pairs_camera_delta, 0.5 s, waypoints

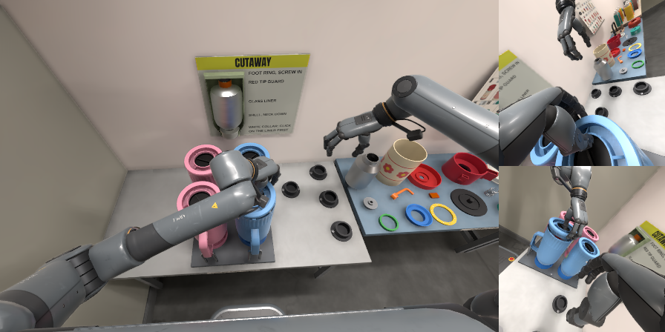R 287 -44 654, 0 61 79, -99 -12 9, 60, tips 17 8 124, 27 85 125, 6 85 125, -13 40 67. L 50 58 643, 5 56 83, -66 64 -39, 30, tips 17 -23 124, 25 -68 124, 6 -70 125, -13 -42 57. Base. Camera 869, 0 -61 -79

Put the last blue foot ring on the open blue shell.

R: position x=+0 y=-1 z=+1 rotation rx=+0.1 ry=+0.1 rz=-0.1 grip=+1 thumb thumb_x=+0 thumb_y=+0 thumb_z=+0 index index_x=+0 index_y=+0 index_z=+0 middle middle_x=+0 middle_y=+0 middle_z=+0 ring ring_x=+0 ring_y=+0 ring_z=+0 | L: position x=+4 y=+4 z=+12 rotation rx=-3.8 ry=-2.7 rz=+2.1 grip=-15 thumb thumb_x=+2 thumb_y=-21 thumb_z=-5 index index_x=-1 index_y=+10 index_z=-3 middle middle_x=+0 middle_y=+10 middle_z=-3 ring ring_x=+0 ring_y=+0 ring_z=+0 | base forward=+0 left=+0 turn_left=+0.0
